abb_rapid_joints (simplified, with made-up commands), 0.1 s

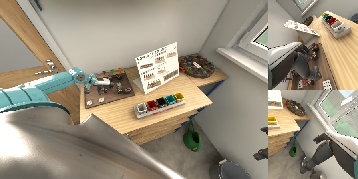R joints 25 50 -16 144 35 -113 61, 369 -291 293, 0 0 -100, 95 -31 0, 96, tips 15 -12 123, 21 106 124, 4 106 125. L joints -34 62 17 114 70 -44 -15, 333 409 125, -1 -2 -100, -92 40 0, 28, tips 16 -17 106, 16 -77 108, 6 -43 74. Torso joints 465. Base. Head 32 52. Camera 90 40 655, 53 33 -78, 53 -85 0
T_ROB_R: MoveAbsJ [24.9,50.1,-16.3,143.9,35.1,-112.7,60.7], v10, fine, tool0;
T_ROB_R: g_MoveTo 96.0;
T_ROB_R: Set_thumb [15.0,-12.1,123.1];
T_ROB_R: Set_index [21.2,105.7,124.2];
T_ROB_R: Set_middle [4.1,106.3,125.3];
T_ROB_L: MoveAbsJ [-34.4,61.8,17.1,114.3,70.2,-44.0,-14.5], v10, fine, tool0;
T_ROB_L: g_MoveTo 27.9;
T_ROB_L: Set_thumb [16.1,-17.2,106.5];
T_ROB_L: Set_index [16.2,-76.8,107.7];
T_ROB_L: Set_middle [6.0,-43.4,74.0];
Set_torso [465.1];
Set_base [0.0,0.0,0.0];
Set_head [32.1,51.7];

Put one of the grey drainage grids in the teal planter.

T_ROB_R: MoveAbsJ [25.2,50.0,-16.5,143.9,35.0,-112.9,60.8], v20, fine, tool0;
T_ROB_R: Set_thumb [15.0,-12.0,123.1];
T_ROB_R: Set_index [21.2,105.6,124.3];
T_ROB_L: MoveAbsJ [-39.9,61.6,23.3,105.5,88.3,-45.2,-41.4], v400, fine, tool0;
T_ROB_L: g_MoveTo 27.6;
T_ROB_L: Set_thumb [15.6,-17.0,106.5];
T_ROB_L: Set_index [16.2,-76.7,107.3];
T_ROB_L: Set_middle [6.2,-43.4,74.0];
Set_base [-0.1,0.0,0.0];
Set_head [32.0,51.7];
